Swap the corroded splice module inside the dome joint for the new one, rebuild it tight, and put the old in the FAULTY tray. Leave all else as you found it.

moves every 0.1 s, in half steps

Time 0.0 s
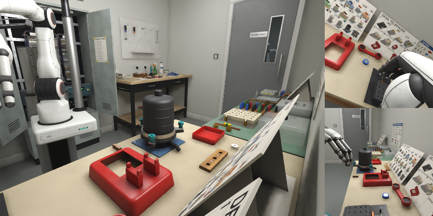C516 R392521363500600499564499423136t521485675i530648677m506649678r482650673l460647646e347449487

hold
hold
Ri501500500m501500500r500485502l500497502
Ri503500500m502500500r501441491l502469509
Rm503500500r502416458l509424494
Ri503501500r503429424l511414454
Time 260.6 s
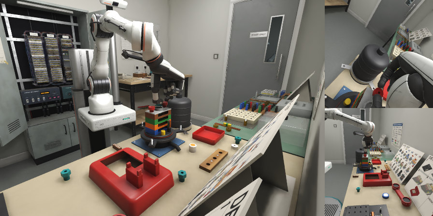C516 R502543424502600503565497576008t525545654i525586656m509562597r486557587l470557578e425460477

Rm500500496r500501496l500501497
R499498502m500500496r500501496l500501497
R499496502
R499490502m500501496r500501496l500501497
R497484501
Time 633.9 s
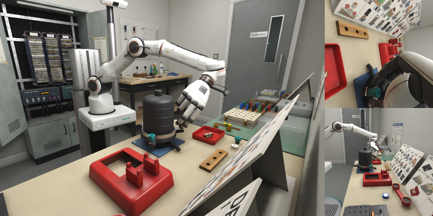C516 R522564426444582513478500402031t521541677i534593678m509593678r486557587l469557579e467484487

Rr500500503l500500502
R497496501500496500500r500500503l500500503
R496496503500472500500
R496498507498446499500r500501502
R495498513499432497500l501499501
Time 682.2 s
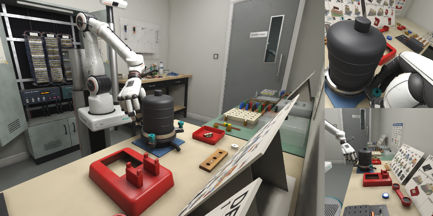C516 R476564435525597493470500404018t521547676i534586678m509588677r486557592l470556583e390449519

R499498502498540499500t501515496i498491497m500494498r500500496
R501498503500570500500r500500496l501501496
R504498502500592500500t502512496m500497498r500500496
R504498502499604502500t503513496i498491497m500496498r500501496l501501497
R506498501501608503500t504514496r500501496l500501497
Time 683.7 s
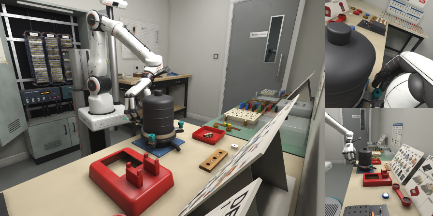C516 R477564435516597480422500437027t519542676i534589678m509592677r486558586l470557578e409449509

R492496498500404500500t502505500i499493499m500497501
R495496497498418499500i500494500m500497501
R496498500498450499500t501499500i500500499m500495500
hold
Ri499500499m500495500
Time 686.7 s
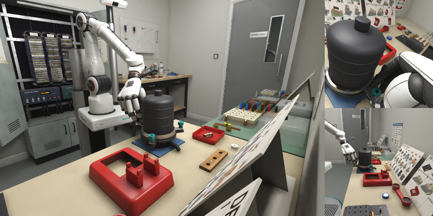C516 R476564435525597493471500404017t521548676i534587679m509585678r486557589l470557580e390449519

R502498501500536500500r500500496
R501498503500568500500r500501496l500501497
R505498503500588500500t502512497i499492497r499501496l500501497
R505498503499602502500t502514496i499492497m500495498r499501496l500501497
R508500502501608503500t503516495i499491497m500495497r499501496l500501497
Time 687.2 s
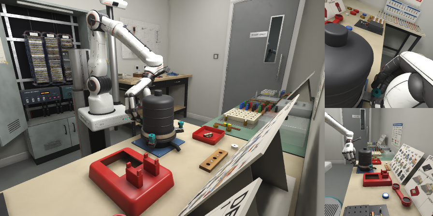C516 R477564436514596477414500448017t520547677i534586678m508584678r486558583l469558575e410449509

R509498500502610501500l500501497
R505498498500590500500t502508498i499495499m500497499r500501499l500500499
R501498498500546500500t501500500i500499500m500499500r500500502l500499502
Rt500498500i500500499m500500501r500499502
Rt500497500i499501499m500501499
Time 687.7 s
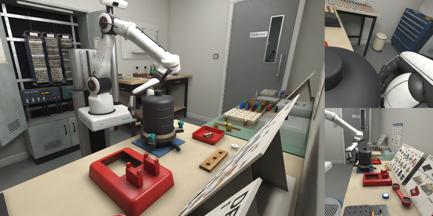C516 R477564435501597474400500497019t519545677i535587678m508586678r486558583l469558575e428454499

Rt501498500i499502499m500502499
Rt501497500i500503500m500503499
Rt501495500i500505500m500506500r500499503l501500502
Rt501497500l501498504
Rr500501506l501498505
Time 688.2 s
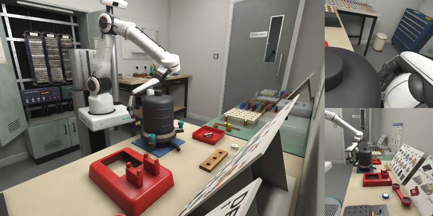C516 R477564435501597474400500497030t521541677i534592678m508592678r486557586l469557578e428454499

Rr500500506l501498504
Rr500500506l501499504
Ri500499500r500500503
R497498501500480500500r500500503l500500502
R494500499500436500500l500500502
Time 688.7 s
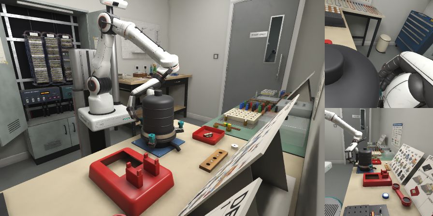C516 R477564435502597474400500491030t521541677i534592678m508593678r486557592l470555583e427453500

R489498499500402500500
R488496501501390498500
R489498499501392498500t500505500i500495500m501496500
R492498498500402500500
R494498499500414500500t500505500i500495500m500496500
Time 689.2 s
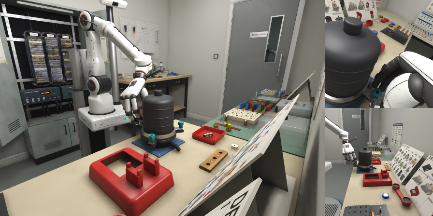C516 R476564435523597489456500410022t521545677i534588678m509589678r486557594l470555585e397448514

R496496500498446499500t500505500i500495500m500496500
Rt500505500i500495500m500496500
Rt500500499i500499499m500495500
R500500500500506500500t500505498i499496498m500498499r500500499l501501499
R502500501500534500500t501511497i498494498m500497498r500500496l501501497
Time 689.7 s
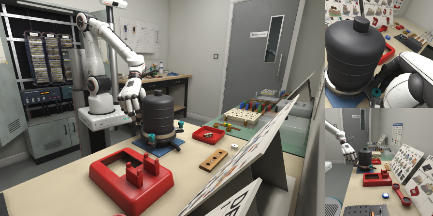C516 R476564435524597491466500406019t521546677i534586678m509587678r486557593l470556584e391449519

R503498504500568500500t501516496i498492498m499495497l501501496
R503498504500588500500t502516496r500500496
R505500503500600500500i499491498m500494498r500500496l501501496
R506500501499608502500r500500496
R506500501501610503500t504515495m500495498r500501496l500501497
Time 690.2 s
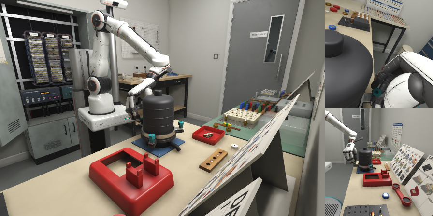C516 R477564436509596474405500468016t519548676i535584679m509586677r486557587l470557578e417450506

R504500500502590501500t503508498i499496499m500497499r500500499l500500499
R501500498503546499500t501501500i499500500m499500500r500500502l500499502
Rt500499501i499501500m500501500
Rt500498500i500502499m500501499
R496500500500480500500t500498500i500502500m500502500
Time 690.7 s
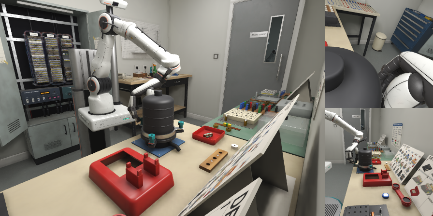C516 R477564435501597474400500496020t519546677i534587678m509587677r486557588l470556580e429454499

R492500498500436500500t501497500i500503500m500503500
R489498499501402498500t501494500i500506500m500507501r500500502l500500502
R488496501501390498500t502496499r500500503
R489496499500392500500t502507500i499493500m500496501r499500505l500499505
R492496498498402499500t501506500i499494500m500495500
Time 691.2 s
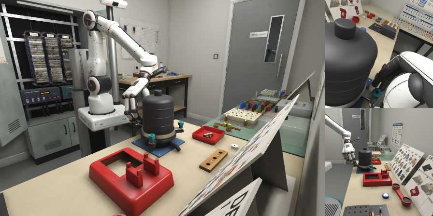C516 R476564435520597485441500419023t521544677i534588679m509590678r486557592l470555583e404448511

R495498497499412497500i500493499m500495500
R496498500499446497500t500499499i500492499m500494499
Ri500498500m500495500
Rt500501500m500499500
R500498500500506500500t500507499i499496498m500498499r500501499l501500499
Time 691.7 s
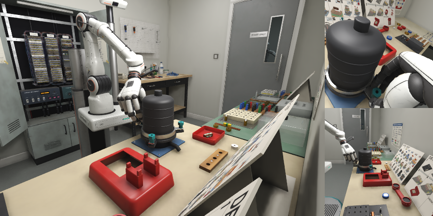C516 R476564435525597493471500404020t522545677i534586679m509587679r485557594l469555585e390449519

R501498503500536500500t501513497i499492497m500496497r500500496l501501496
R503498504500570500500t501516495i498490496m500493496
R505500503499590502500t502515496i498491497r500500496l501501496
R505498503499602502500i498491497r500500496l501501496
R506498501501608503500t503515496r500501496
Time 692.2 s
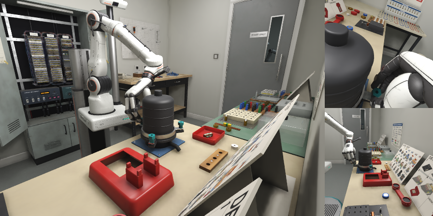C516 R477564436514596477414500449017t520546676i534584678m509586677r486557588l470557579e409449509

R507498499502612501500r500501496l500501497
R504498500500590500500t502508498i499496499m500496499r500500499l500500499
R503498499500546500500t501500500i500499500m500499500r500500502l500499502
Rt501499500i500501500m500501500l500499502
Rt501498500i500501499m500501499r500500502
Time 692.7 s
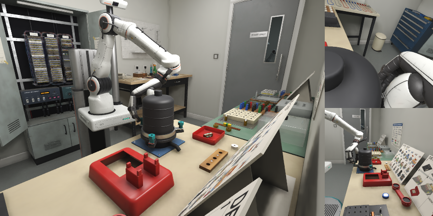C516 R477564435501597474400500498020t520545676i535586679m509587678r486557588l469556579e429454499

R496500500500480500500t501497500i500502499m500502499l501500500
R492500498500436500500t500497500i500503500m500502500l501500500
R489498499501400498500t500496500i499506500m500505500r500500502l501500502
R488496501501388498500t501498500m500504501r500500503
R489496499501392498500t501506500i499495500m500496501r500500506l500499505
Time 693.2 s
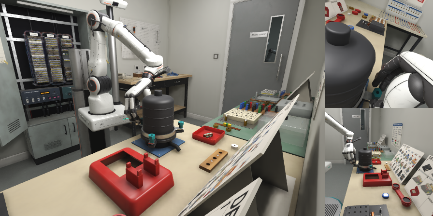C516 R477564435516597480421500439029t520541676i534591678m509592677r486557590l470556581e410449509

R492498498500404500500t501506500i500495500m500496500r500500504
R494498499500412500500i500495500m500495500
R496498500498446499500t500499500i500495500m500495500
Ri500499500
Rm500498500
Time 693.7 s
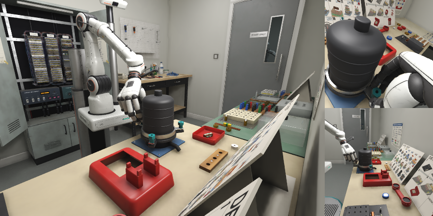C516 R476564435525597493471500404021t521544677i534587679m509586679r486557594l470555584e390449519

R500498500500506500500t500506498i499495498m500498498r500500499
R501498503500536500500t501512497i498492498m500496497r500500496l501501497
R503498504500570500500t501516496i498490497m499493497l501501496
R505500503500590500500r500500496
R505500503500602500500r500500496l501501496
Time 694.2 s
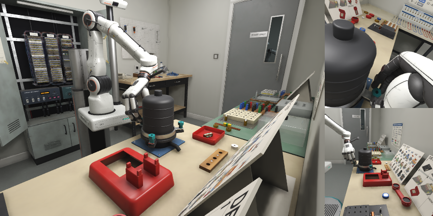C516 R476564435520596483433500426017t520547676i534586678m508584677r486557590l470556581e403448512

R506498501499606502500t503514496m500495498r500500496
R509500500501610503500r500501496l501501497
R507500499502592501500t502508498i499495499m500497499r500500499l500500499
R503500499502548501500t500501500i500499500m500499500r500500502l500499502
Rt500499500i500501500m500501500
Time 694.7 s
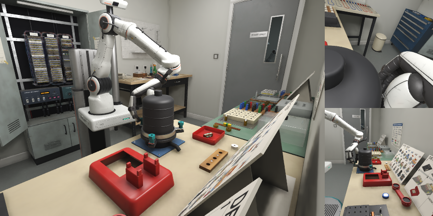C516 R477564435500597474400499498018t520546676i534587679m508585678r486557587l470557578e429454499

R498498499501502498500t500498500i500501499l500500502
R496500498501480498500t500497500i500502500m500502500
R492500498501436498500t500497500i500502500m500502500
R489498499501402498500t501496500i500505500m500506500r500500502l501499502
R488496501499388497500m500506499r500500503l500500502
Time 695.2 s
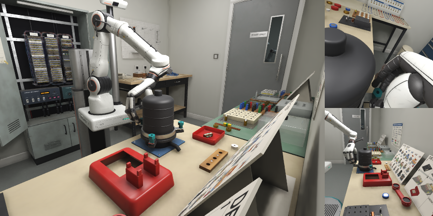C516 R477564435514597479415501448027t520542676i534591678m508590678r486557589l470556581e417450505

R491496500498394499500t502505500i499493499m501500500r499500506l500499505
R492496498500402500500t501505500i499494499m501501500
R495498497500412500500i500494500m500501501
R494498499499444497500t500499500i500501500m499500500
Rt500504499i500498499m500496499r500500499l501500499
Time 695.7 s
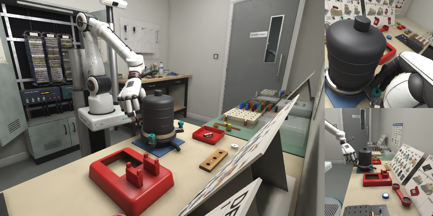C516 R476564435525597493472501404023t521545676i534587678m509592678r486557594l469556585e391449519

R498498499498498499500t501510497i499495498m500493498r500500496l501500496
Rt501512497i499493498m500494498
Rt501506498i499496499m500499499r500500496l501501496
Rt501507498i499496499m500499499r500500496l501501496
Rt501508498i499495499r500501496
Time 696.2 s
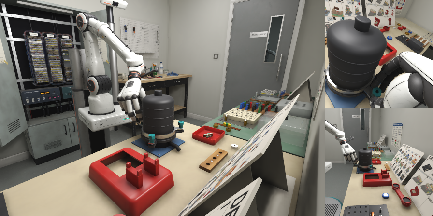C516 R476564435525597493472500404019t521547676i534586678m509588676r486557588l470557579e390449519

Rr500501496l501501497
R500498500500516500500m500498500r500501496l500501497
R501498503500550500500r500501496l500501497
R503498504500576500500t501507498m500499500r500501496l500501497
R504498502499594502500t502509497i499495498m500498499r500501497l500501497
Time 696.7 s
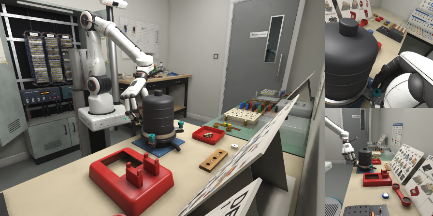C516 R476564435521596483436500423018t520547676i534586678m509587677r486558582l469558574e399448514

R505498503501606503500t502511497i499494498m500497499r500502498
R506500501502612501500t503513496r499502498l500501498
R506500501502608501500t503512497
R504500500502572501500t502504499i499498499m500499499r500499500l501500500
R500500500502528501500t500499500i499500500m500501500l500499501
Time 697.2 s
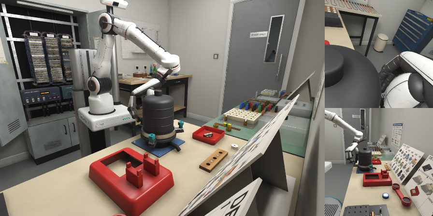C516 R477564435501597474400500497018t520548675i534586678m509587676r486559580l469559572e428454499

Rt500497500i500501500m500501500
Rt500497500i500501500m500502500
Rt501497500i500502500m500503500
hold
Ri500502500m499500500
Ri500501500m500499500
R498498499i500502500m500500501r500499503l501500502
